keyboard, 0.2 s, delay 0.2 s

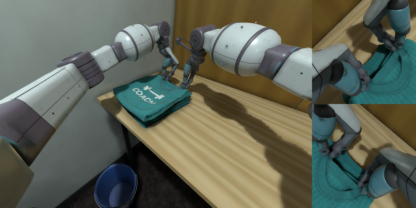R 155 347 617, -31 91 -28, 42 39 82, 0, tips 20 50 154, 30 61 154, 6 59 154. L 61 349 715, -31 91 -28, -87 -39 -31, 0, tips 21 -47 154, 30 -64 155, 5 -65 154. Base. Head 31 38. Camera 441, 0 61 79, 100 0 0

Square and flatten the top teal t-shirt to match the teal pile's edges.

R> d2 r3 w3 L> d1 r5 w3
